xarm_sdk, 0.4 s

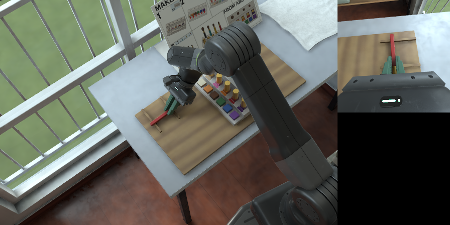R 597 208 35, -12 59 -79, 98 21 0, 11. Base. Camera -56 379 1251, 46 -12 -88, -42 -90 -10
arm.set_servo_cartesian([597.0, 207.7, 35.4, 179.8, -37.3, 102.2])
arm.set_gripper_position(85)
base.move(0.0, 0.0, 0.0)

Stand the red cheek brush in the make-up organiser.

arm.set_servo_cartesian([597.2, 206.1, 54.7, 179.8, -37.4, 102.1])
arm.set_gripper_position(0)
base.move(-0.2, 0.1, 0.0)
